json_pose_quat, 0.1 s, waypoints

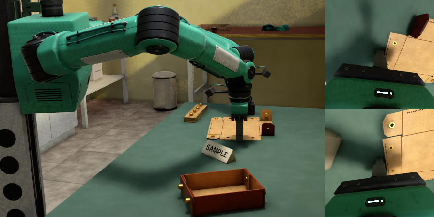R 636 -216 12, 0 0 -100, 17 99 0, 0. L 684 60 12, 1 0 -100, -16 -99 0, 0. Base. Camera 419 -1655 503, -1 97 -26, 100 0 -4
{"right": {"position": [0.636, -0.216, 0.012], "rotation": [0.001, -0.086, -0.996, -0.001], "gripper": 0.000}, "left": {"position": [0.684, 0.060, 0.012], "rotation": [0.002, -0.997, 0.080, -0.003], "gripper": 0.000}, "base": [0.000, 0.000, 0.000]}

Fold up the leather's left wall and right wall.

{"right": {"position": [0.639, -0.208, 0.011], "rotation": [0.002, -0.085, -0.996, -0.002]}, "left": {"position": [0.683, 0.055, 0.011], "rotation": [0.002, -0.997, 0.081, -0.002]}}
